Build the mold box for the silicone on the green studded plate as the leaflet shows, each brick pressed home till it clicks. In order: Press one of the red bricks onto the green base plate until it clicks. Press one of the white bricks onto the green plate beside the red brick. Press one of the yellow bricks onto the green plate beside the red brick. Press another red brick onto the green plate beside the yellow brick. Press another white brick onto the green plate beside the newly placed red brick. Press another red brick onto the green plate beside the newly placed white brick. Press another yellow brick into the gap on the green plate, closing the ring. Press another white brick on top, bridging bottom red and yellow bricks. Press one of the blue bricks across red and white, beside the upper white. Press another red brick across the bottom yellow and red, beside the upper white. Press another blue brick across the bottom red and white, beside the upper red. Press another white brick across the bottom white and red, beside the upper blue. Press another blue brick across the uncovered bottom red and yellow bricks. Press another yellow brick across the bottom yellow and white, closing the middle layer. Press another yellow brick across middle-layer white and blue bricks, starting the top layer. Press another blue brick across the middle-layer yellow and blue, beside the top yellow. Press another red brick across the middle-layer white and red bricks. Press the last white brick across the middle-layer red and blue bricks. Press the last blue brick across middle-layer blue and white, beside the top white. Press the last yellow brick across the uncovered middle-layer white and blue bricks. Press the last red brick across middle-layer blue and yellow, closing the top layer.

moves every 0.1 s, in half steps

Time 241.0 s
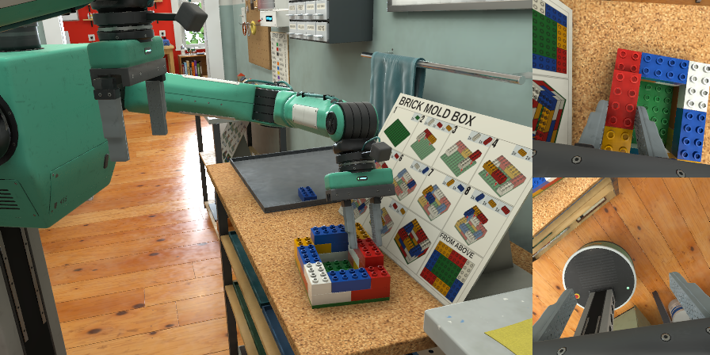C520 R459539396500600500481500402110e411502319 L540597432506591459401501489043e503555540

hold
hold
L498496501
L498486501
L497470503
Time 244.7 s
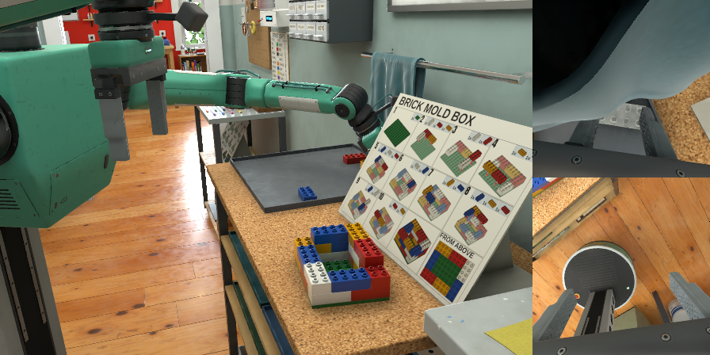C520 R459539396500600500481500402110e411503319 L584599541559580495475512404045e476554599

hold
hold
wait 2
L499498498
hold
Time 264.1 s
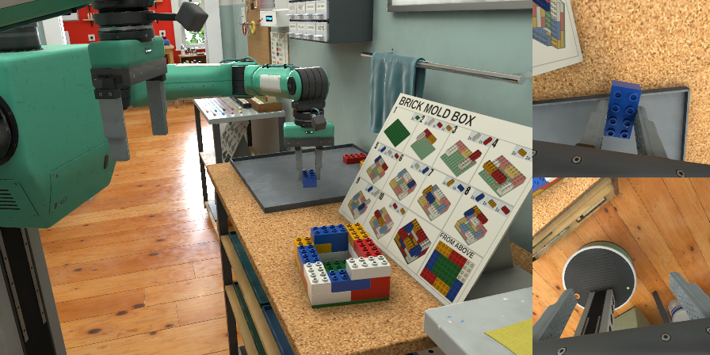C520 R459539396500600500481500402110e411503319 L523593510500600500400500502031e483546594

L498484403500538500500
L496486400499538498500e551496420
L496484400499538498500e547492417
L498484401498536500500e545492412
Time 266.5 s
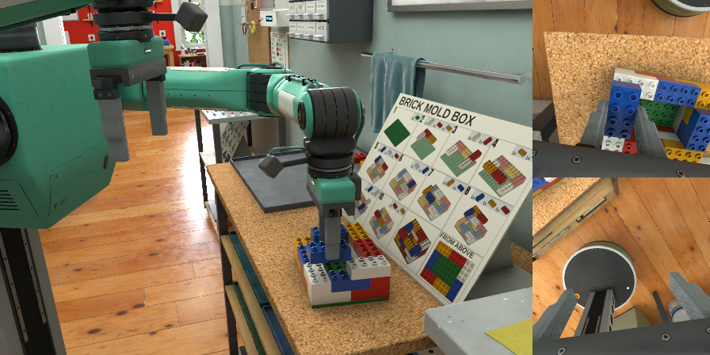C520 R459539396500600500481500402110e411502319 L522589414500600500488500599031e501541505

L498506501
L498504501
L497504503
hold
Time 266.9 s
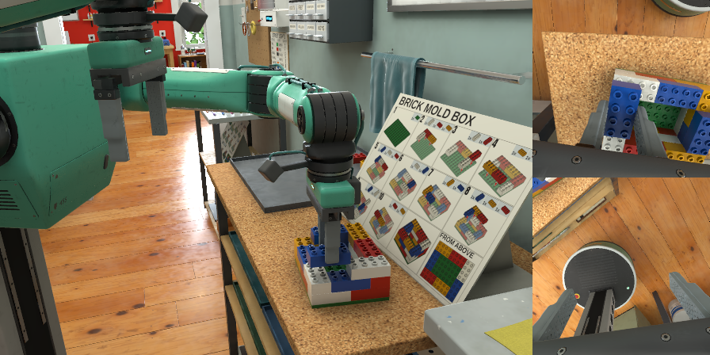C520 R459539396500600500481500402110e411502319 L521591414500600500488500599031e501541505

hold
L500498502
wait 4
L497496503
hold
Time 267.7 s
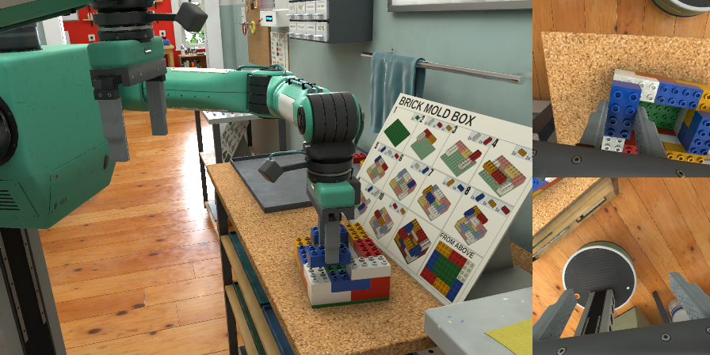C520 R459539396500600500481500402110e411502319 L521591414500600500488500599031e501542505

L499498504
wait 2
L497508503500502498500
L495518503
L498524501
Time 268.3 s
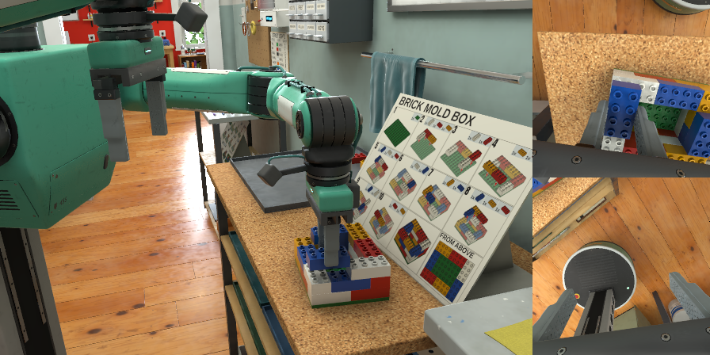C520 R459539396500600500481500402110e411502319 L521593414500600500489500599031e501543505

L501520502
L501516502
L500514502
L498518501
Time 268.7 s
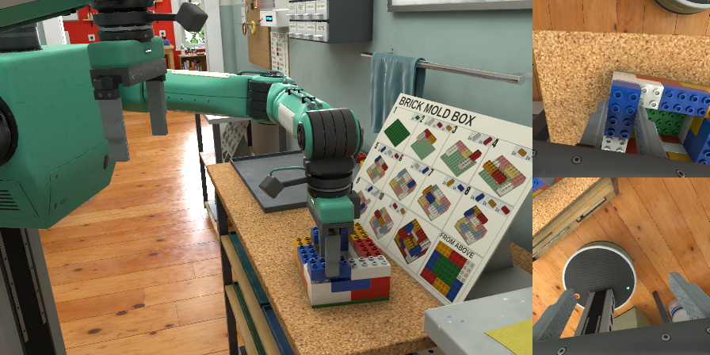C520 R459539396500600500481500402110e411502319 L522597414500600500489500599031e501545505

L498522501
L497530503
L497540503500500500500
L497536503
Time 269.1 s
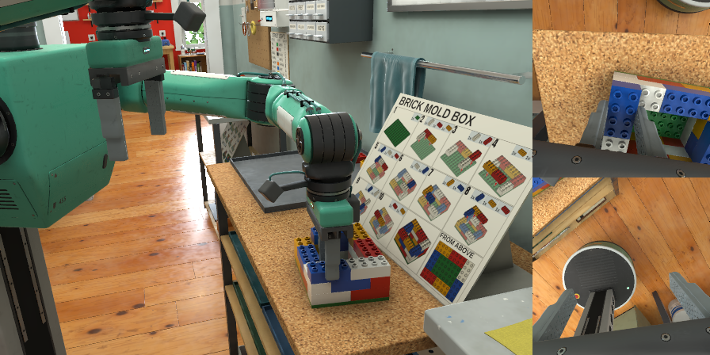C520 R459539396500600500481500402110e411502319 L522598414501600500489500599031e501546505

L497534503
L497520503
L497508503
L497504503
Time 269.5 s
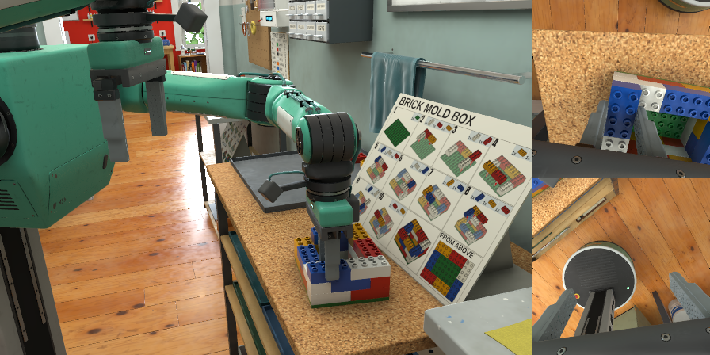C520 R459539396500600500481500402110e411503319 L522598414502600499489501599031e501546505

hold
hold
hold
L498498501500500500500
hold
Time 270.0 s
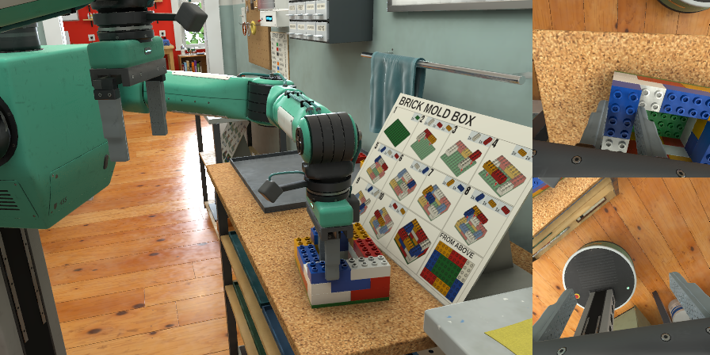C520 R459539396500600500481500402110e411503319 L522598414501600500489500599031e501546505

hold
hold
L499498504500500500514
hold
hold
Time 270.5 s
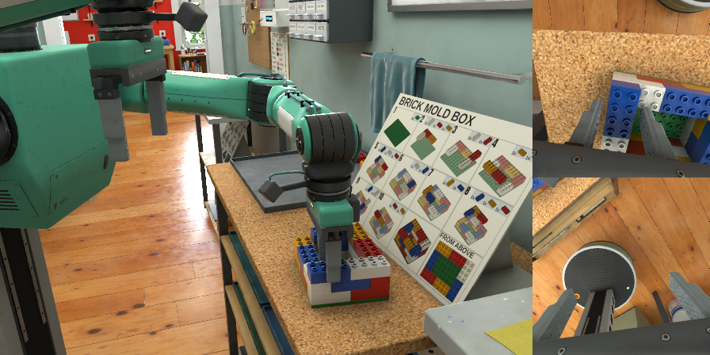C520 R459539396500600500481500402110e411502319 L522598414501600500489500599045e501546506

L498498501
hold
L498486501
L500470502
L500456506
L501452513500496502500
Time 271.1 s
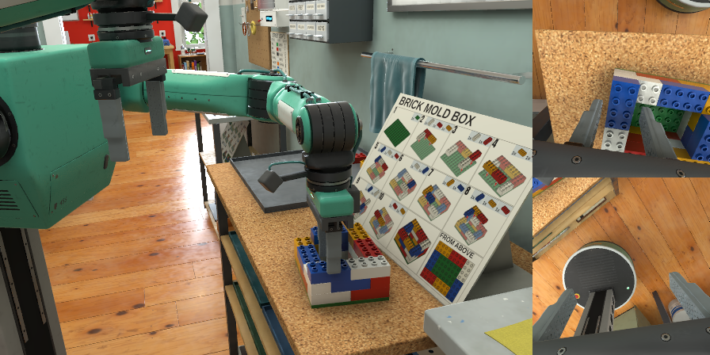C520 R459539396500600500481500402110e411502319 L522593414501600500489500599045e502544506

L506458524499488504500
L513466538499480504500
L515478557499470506500
L514484569498464508500
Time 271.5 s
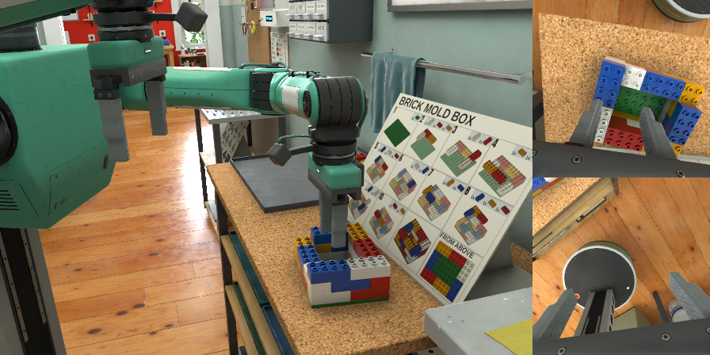C520 R459539396500600500481500402110e411502319 L524586420499600499479501598045e503541513

L511492579498462510500e510504575
L506496584496462507500
L501498589496462507500
L494498589496462507500
